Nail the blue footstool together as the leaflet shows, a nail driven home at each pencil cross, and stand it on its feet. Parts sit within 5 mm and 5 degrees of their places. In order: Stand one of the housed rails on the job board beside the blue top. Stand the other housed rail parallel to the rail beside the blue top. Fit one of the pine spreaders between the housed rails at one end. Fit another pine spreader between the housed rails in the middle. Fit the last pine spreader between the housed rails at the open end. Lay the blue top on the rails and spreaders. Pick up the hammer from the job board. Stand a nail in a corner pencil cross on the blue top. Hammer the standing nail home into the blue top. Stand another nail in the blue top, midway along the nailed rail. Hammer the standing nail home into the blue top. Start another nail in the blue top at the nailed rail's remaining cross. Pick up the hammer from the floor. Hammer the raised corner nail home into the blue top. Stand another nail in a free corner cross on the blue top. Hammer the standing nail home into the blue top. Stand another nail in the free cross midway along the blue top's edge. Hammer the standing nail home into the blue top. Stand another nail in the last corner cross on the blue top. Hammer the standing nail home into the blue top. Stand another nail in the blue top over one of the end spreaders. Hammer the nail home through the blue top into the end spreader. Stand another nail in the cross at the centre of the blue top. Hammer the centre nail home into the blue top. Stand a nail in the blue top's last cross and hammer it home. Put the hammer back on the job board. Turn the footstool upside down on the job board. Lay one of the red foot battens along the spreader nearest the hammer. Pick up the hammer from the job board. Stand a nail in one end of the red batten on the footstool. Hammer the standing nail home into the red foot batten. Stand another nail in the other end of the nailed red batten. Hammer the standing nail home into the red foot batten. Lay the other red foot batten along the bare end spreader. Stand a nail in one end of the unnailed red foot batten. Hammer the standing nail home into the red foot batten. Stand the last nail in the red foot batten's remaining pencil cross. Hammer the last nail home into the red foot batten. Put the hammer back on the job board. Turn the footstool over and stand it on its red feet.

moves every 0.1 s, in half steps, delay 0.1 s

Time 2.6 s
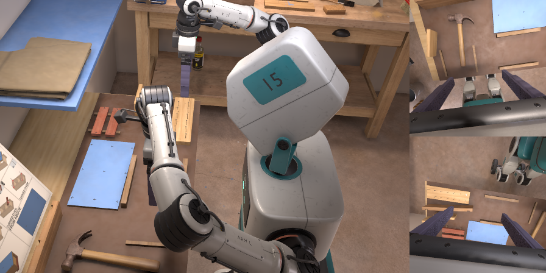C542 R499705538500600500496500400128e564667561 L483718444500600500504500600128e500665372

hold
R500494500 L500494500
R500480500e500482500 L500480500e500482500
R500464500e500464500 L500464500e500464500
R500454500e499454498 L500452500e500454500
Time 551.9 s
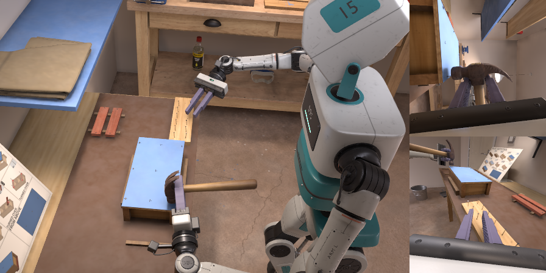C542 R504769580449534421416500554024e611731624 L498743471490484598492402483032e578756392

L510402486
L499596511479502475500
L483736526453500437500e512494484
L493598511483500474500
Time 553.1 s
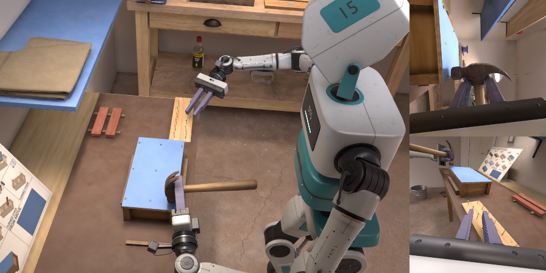C542 R504769580449534421416500554024e611731624 L498744471490484598492402483032e578756392

L508404487515500522500
L497598511479500473500e512492484
L484736528451500438500e512490479
L497598509481500474500e506500494
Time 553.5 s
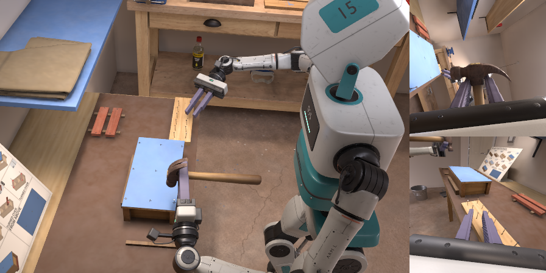C542 R503769580449534421416500554024e611731624 L498742471490483598493402483032e578755391

L510368484524498536500e494504508
L512330479535500545500e489504512
L508404487516500524500
L497598511479500473500
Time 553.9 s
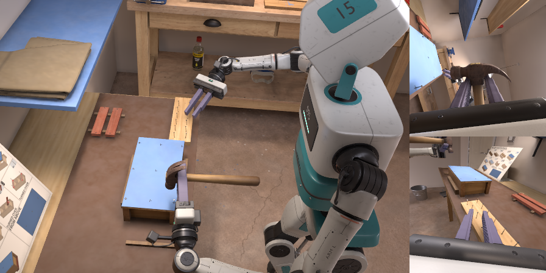C542 R503769580449534421416500554024e611731624 L499725469493470595508405470032e577755392

L484736528450500436500
L495598510481500474500e506498494
L510366484525498538500e493498504
L512330479535500545500e488504510
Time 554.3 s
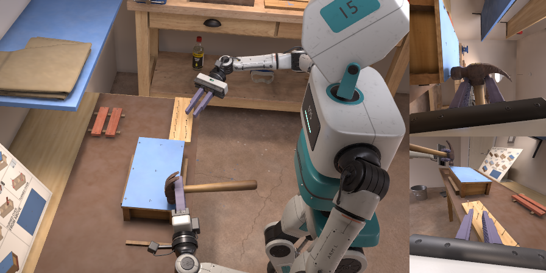C542 R504769580449534421416500554024e611731624 L498744471490484598491402483032e578756392

L508404487515500522500
L498598513479502473500
L484736528451500438500e510494484
L495598510481500474500e506498492
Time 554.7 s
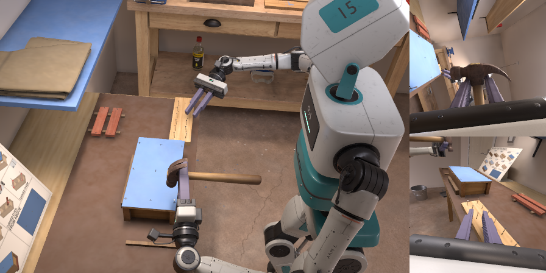C542 R503769580449534421416500554024e611731624 L498742471490484598492402483032e578755391

L509368482525498538500e495502506
L512328477536500547500e490506514
L508402487516500524500e489496506
L498596513479500473500e511496488
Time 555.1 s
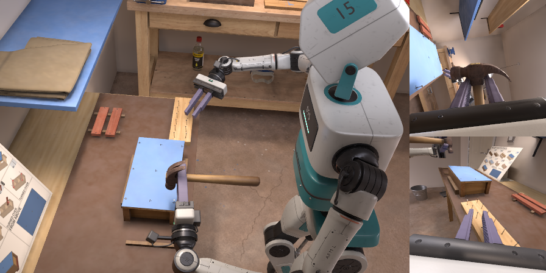C542 R503769580449534421416500554024e611731624 L499725469494470595508405471032e576755392

L484736528452500435500e514494483
L495598510483500474500e507500496
L509370482522498537500e495500504
L512370484504500539500
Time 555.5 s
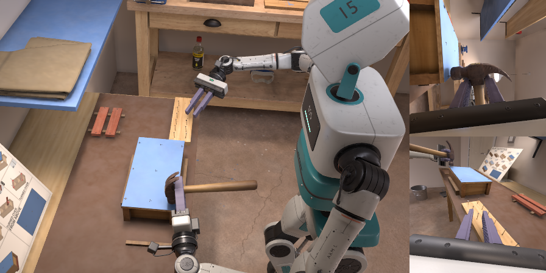C542 R504769580449534421416500554024e611731624 L498744471490483598491402482032e578756392

L511480496459500509500
L508554504453500492500
L499526498
L500500500497500499500
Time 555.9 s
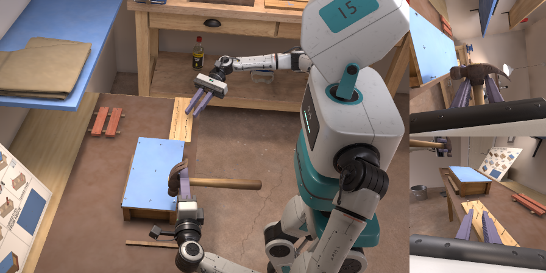C542 R503769580449534421416500554024e611731624 L499737470491500600500400500032e577748384

hold
hold
hold
hold
hold
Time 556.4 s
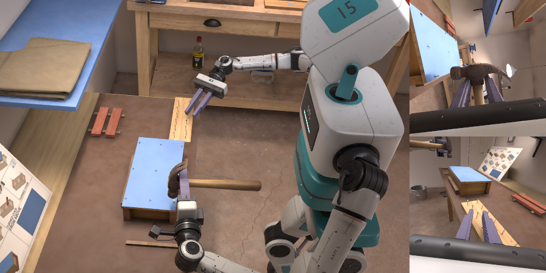C542 R503769580449534421416500554024e611731624 L499737470491500600500400500032e577748384

L500496500
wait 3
L499450498530502509500
L499410496556502518500
L499432496544500513500
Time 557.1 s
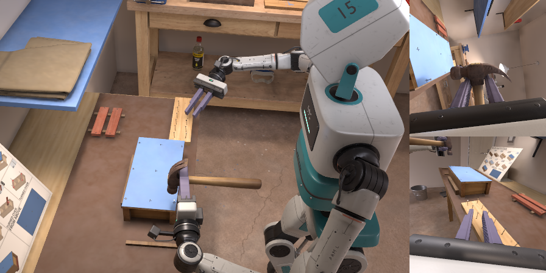C542 R503769580449534421416500554024e611731624 L499728469493479597506402479032e577753390

L499498503512500498500
L491642518473500462500e510496486
L488732527452500440500e509492481
L499550504489500487500e505500494
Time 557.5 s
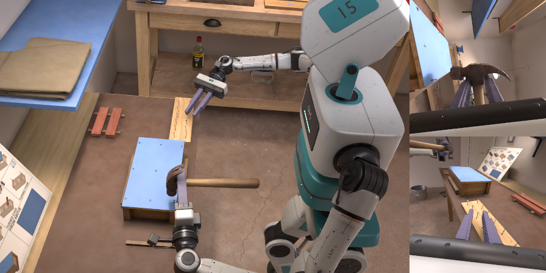C542 R504769579449534421416500554024e611731624 L497746472490487599488402486032e577754390

L511360482525498540500e495502506
L508332479537500543500
L508442493511502513500
L495634516474500464500
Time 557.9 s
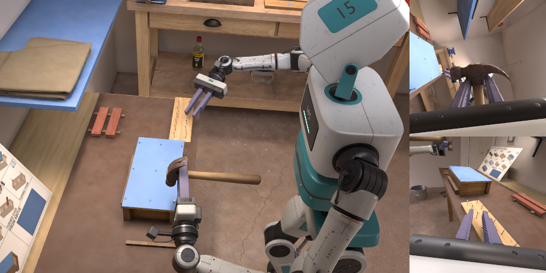C542 R504769580449534421416500554024e611731624 L499727470493474596507404474032e577754391

L486732528453500439500e511496488
L497548503492500488500e505498494
L513360481528498542500e495502506
L508332479537500543500
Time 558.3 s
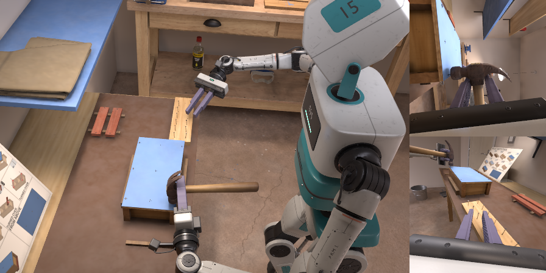C542 R503770580449534421416500554024e611731624 L498735471491479597500402479032e578755391

L508440493509502514500
L495632516474500464500
L485732526455498439500
L497548503492500488500e503500497
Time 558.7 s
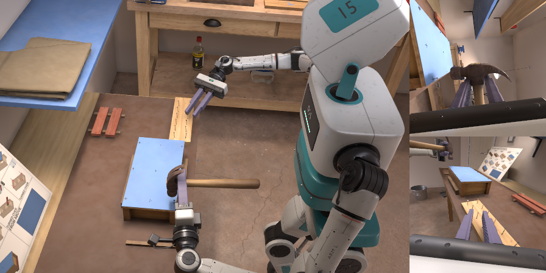C542 R504769579449534421416500554024e611731624 L497746472489488599487402487033e578754390

L511360482528500542500e495500504
L509332481537500543500
L508440493509500514500
L495630516475500466500
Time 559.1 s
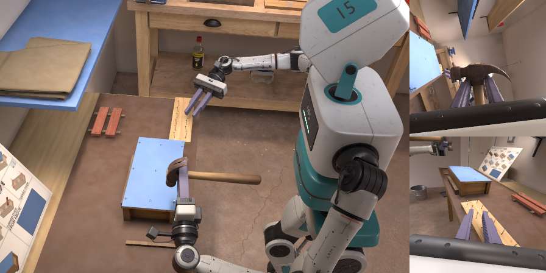C542 R504769580449534421416500554024e611731624 L499727470493475596506403475032e577754391

L485730526456500441500e508496491
L497548505492500488500e503498495
L511360482525498540500e497502505
L508332479537500543500e492506513
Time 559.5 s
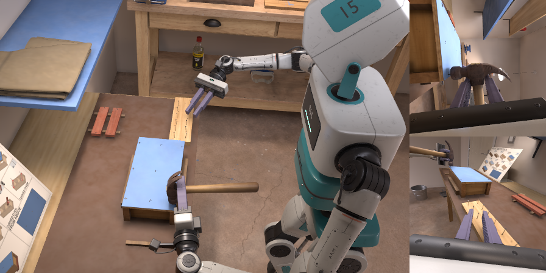C542 R503770580449534421416500554024e611731624 L498735471490479597499402479032e578755390

L508438493511502515500e492498502
L495630516475500466500e510500491
L485730526453500439500e509496489
L497548503492500488500e504500499
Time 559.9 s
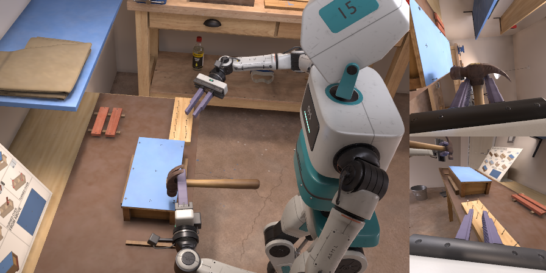C542 R503769579449534421416500554024e611731624 L497746472490488599487402487033e577754390

L511358482528498542500e498504507
L508332479537500543500
L508440493509502514500
L495632516474500464500
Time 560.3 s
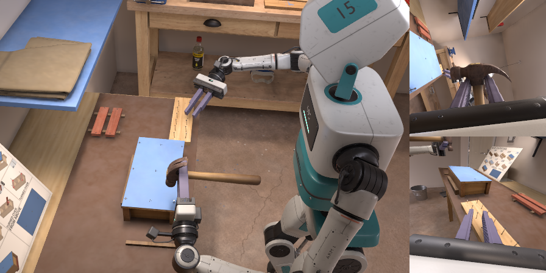C542 R504769580449534421416500554024e611731624 L499727470493475597506403475032e577754391

L485730526455500439500e510498491
L499548503494500487500e505500496
L513358481526498542500e497502505
L509330481537500543500e491506511
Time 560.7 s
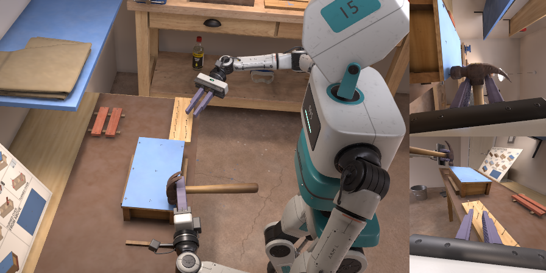C542 R503770580449534421416500554024e611731624 L498735470490479597499402479032e578755390

L508440493511502513500
L493634517475500466500
L485730526454500441500e508496491
L499546504492500488500e505498496
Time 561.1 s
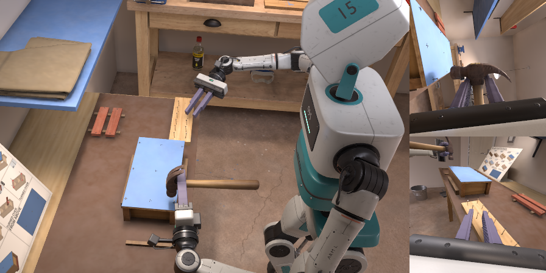C542 R503769579449534421416500554024e611731624 L497747472490488599487402487033e577754390

L513358481525498540500e497502505
L508332479537500543500e491506511
L508440493511502515500
L493632517475500466500
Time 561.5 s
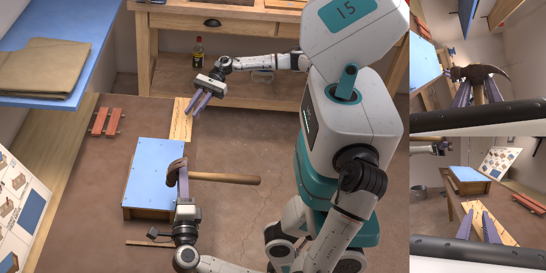C542 R504769580449534421416500554024e611731624 L499727470493474596506403475032e577754391

L485730526453500439500e509496489
L499548503492500488500e505498494
L513358481528498542500e497502505
L508330479537500543500
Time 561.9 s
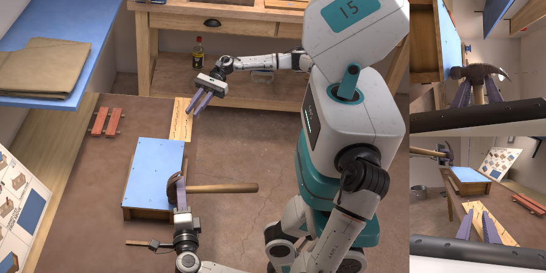C542 R503770580449534421416500554024e611731624 L498735471491479597499402479032e578755390

L508440493509502514500
L493632517474500464500
L485732526455498439500e510498491
L497546505492498488500e505500496
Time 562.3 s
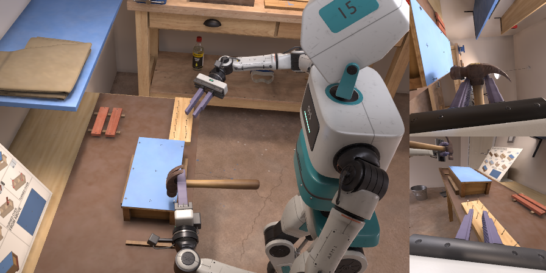C542 R503769579449534421416500554024e611731624 L497747472489488599486402487033e577754390

L513366481522498541500e497498499
L509376482507502536500
L513496496462502506500
L506544500464498493500
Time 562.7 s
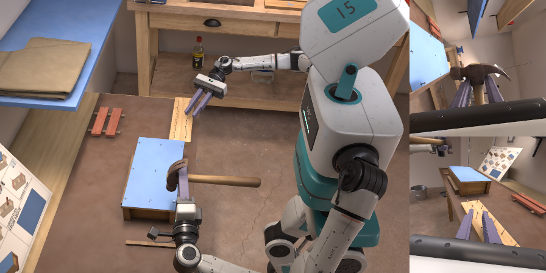C542 R503769580449534421416500554024e611731624 L499735470492494599502400494032e577749385

L499516498
hold
L500496500500500500500
L500496500
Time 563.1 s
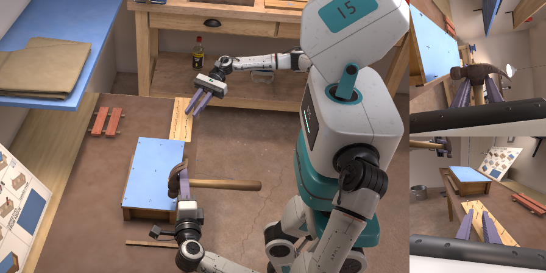C542 R503769580449534421416500554024e611731624 L499737470491500600500400500032e577748383

hold
L500490500505500503500
L499452498531502511500
L500418494554504517500
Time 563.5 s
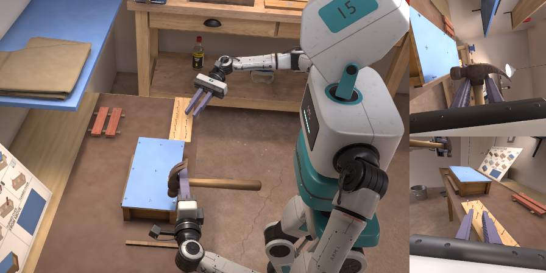C542 R503769580449534421416500554024e611731624 L499733470491490599504401491032e577750386

L500438494542502512500
L499500503510500499500
L491644519471500463500e509496489
L488732529453500439500e506492486
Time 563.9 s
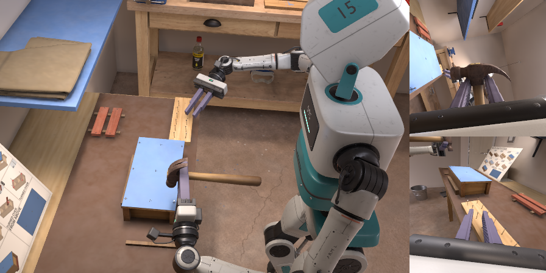C542 R503769580449534421416500554024e611731624 L498738471491483598498402483032e577754390

L497550505491500486500e503500497
L511358482525500540500e495504506
L508332479537500543500e491506511
L508442493511500515500
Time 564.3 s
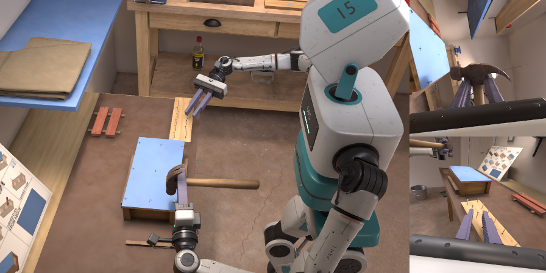C542 R503770580449534421416500554024e611731624 L498727469493474596507403475032e576754390

L495632516475500466500
L485730526453500439500e507496489
L497548503492500488500e503498495
L511358482527498540500e497502503
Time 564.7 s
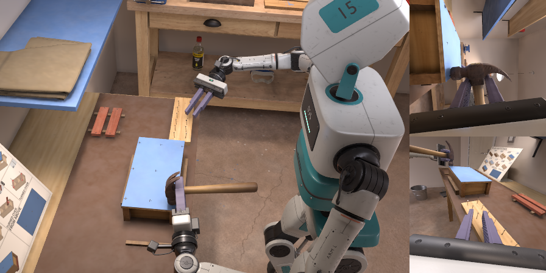C542 R504769580449534421416500554024e611731624 L498747472490489599490401488032e578754389

L509330481537500543500
L508440493509502514500
L495632516474500464500
L485730526453500439500e508496491
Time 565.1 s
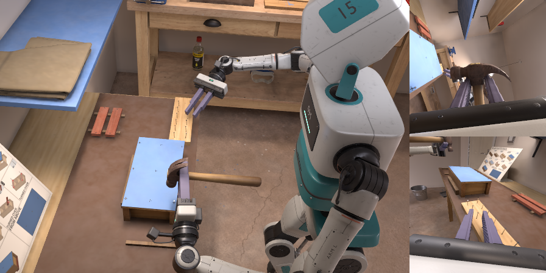C542 R504769580449534421416500554024e611731624 L498738471491483598496402483032e577754390

L497548505492500488500e503498497
L511358482528498542500e497502505
L508330479537500545500
L508440493509502516500
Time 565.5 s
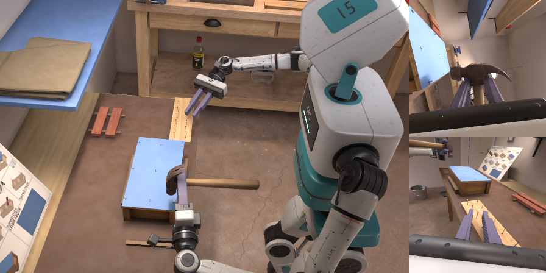C542 R503770580449534421416500554024e611731624 L498727469493474596507404475032e576754391

L495632516474500464500
L485732526453498439500e509496489
L497548503492500488500e505498494
L513358481528500542500e497502505
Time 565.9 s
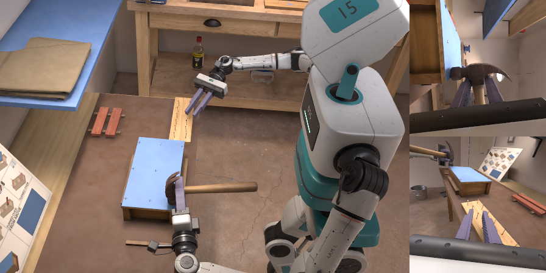C542 R504769580449534421416500554024e611731624 L498747472490490599490401489032e577753389

L508330479537500543500
L508440493509500514500
L495632516475500466500
L485730526456500441500e506498492
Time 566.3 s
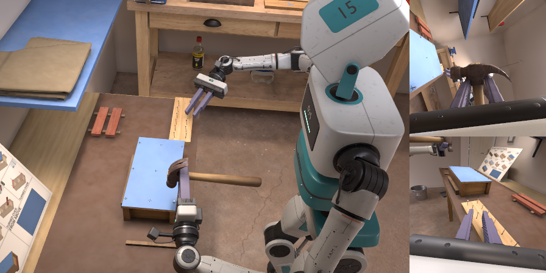C542 R504769580449534421416500554024e611731624 L498739471491483598497402483032e577754390

L497546503492500488500e503498495
L511358482525498540500e497502503
L508330479537500543500e491504511
L508440493511502515500
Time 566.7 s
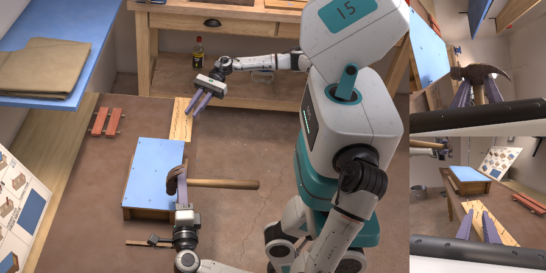C542 R503770580449534421416500554024e611731624 L498727469493474596507403475032e576754390

L495632516475500466500
L486730528453500439500e507496489
L497546503492500488500e503498495
L510358480528498542500e497502505
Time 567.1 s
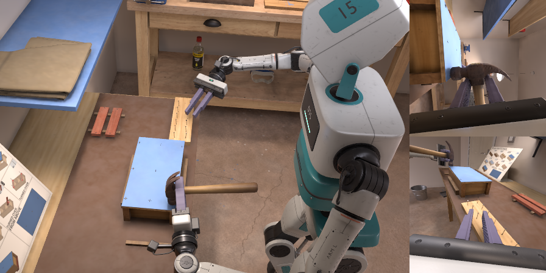C542 R504769580449534421416500554024e611731624 L498747472490490599490401489032e577753389

L508330479537500543500
L508440493509500514500
L495632516475500466500
L485730526455500439500e506498492
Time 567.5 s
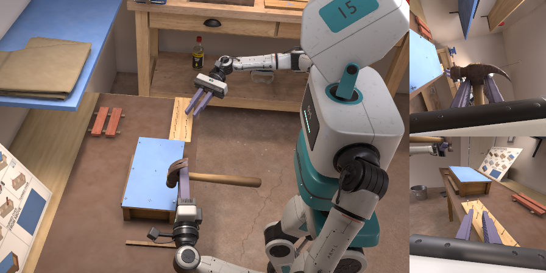C542 R504769580449534421416500554024e611731624 L498739471491483598497402483032e577754390

L497546505492500488500e503498495
L511358482526498542500e497502503
L508330479537500543500
L508440491511502513500
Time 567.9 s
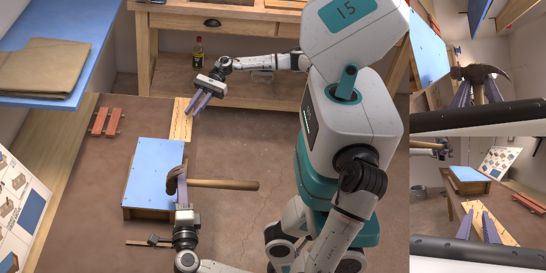C542 R503770580449534421416500554024e611731624 L498727469493475596507403475032e576754390

L495632516475500466500
L486730528453500439500e508496491
L497546505492500488500e503498495
L510358480528498542500e497500503
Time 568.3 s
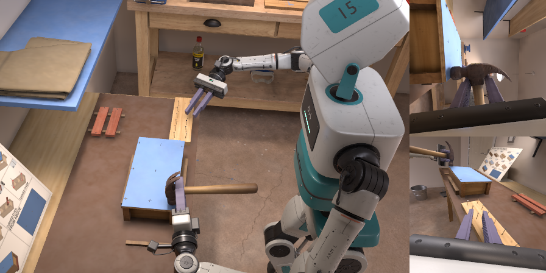C542 R504769580449534421416500554024e611731624 L498747472490490599489401489032e577753389

L508330479537500545500
L508440493509500514500
L495632516474500464500
L485730526455500439500e506498492
